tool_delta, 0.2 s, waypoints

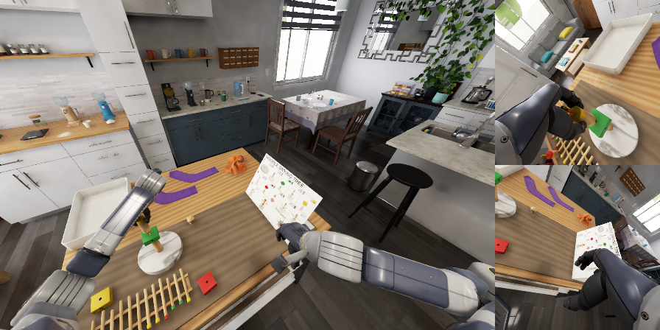R 122 514 243, 0 100 0, -26 0 97, 70, tips 15 5 125, 24 90 126, 6 89 125, -10 40 66, -22 39 60. L -412 562 377, 0 100 0, 99 0 12, 23, tips 15 -27 124, 24 -64 125, 6 -66 125, -10 -42 56, -22 -42 51. Base. Head 0 37. Camera 1706, 0 61 79, 100 0 0

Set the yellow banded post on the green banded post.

R500500500500500500499t500501500i500500499m500500500r500500500l501500500 L500501506500501501485t502486496i498508497m500506497r500500500l500500500 B500500500
